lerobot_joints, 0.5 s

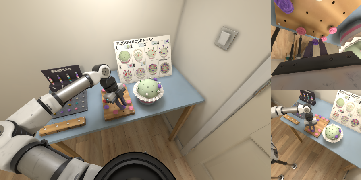R joints -76 90 91 114 65 85 -96, 621 63 857, -21 -38 -90, 86 -51 2, 21. Torso joints 583. Base. Camera 250 -1 1375, 69 -1 -72, -1 -100 0
{"j1.pos": -76.0, "j2.pos": 89.9, "j3.pos": 90.8, "j4.pos": 113.7, "j5.pos": 64.8, "j6.pos": 85.3, "j7.pos": -96.0, "grip.pos": 19, "t1.pos": 583.5, "forward.pos": 0.0, "left.pos": 0.0, "turn_left.pos": 0.0}

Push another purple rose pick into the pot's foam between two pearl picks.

{"j1.pos": -69.7, "j2.pos": 99.0, "j3.pos": 82.5, "j4.pos": 121.9, "j5.pos": 69.4, "j6.pos": 85.4, "j7.pos": -98.2, "grip.pos": 15, "t1.pos": 583.3, "forward.pos": 0.0, "left.pos": 0.0, "turn_left.pos": 0.0}
